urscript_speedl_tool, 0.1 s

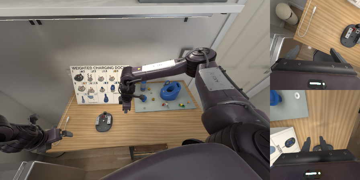R -60 578 343, -11 99 -1, 6 0 -100, 31. L -388 537 142, -10 97 22, 92 0 40, 110. Base. Camera 673, 0 75 67, 100 0 0

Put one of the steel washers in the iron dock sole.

speedl(in_tool([0.228, -0.075, 0.006, -0.02, 0.21, -0.04]), a=5) # right
rq_move(183) # right
speedl(in_tool([0.000, 0.000, 0.000, 0.00, 0.00, 0.00]), a=5) # left
rq_move(0) # left
set_base([0.000, 0.000, 0.00])
